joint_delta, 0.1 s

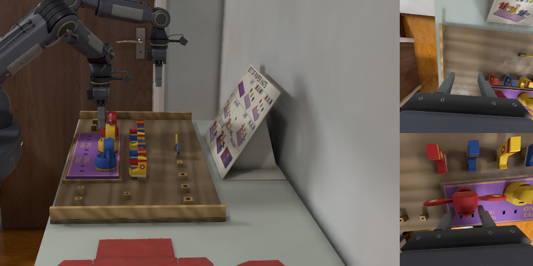R joints -31 62 23 78 -41 65 70, 424 144 85, 3 -4 -100, 0 -100 4, 55. L joints 3 46 -8 51 -14 80 -6, 612 324 184, 0 0 -100, 0 -100 0, 55. Torso joints 513. Base. Camera 515 -1694 631, 12 95 -30, 99 -11 4

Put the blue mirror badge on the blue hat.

R496488504496508515496500 L500499500501500499500500 B500500500
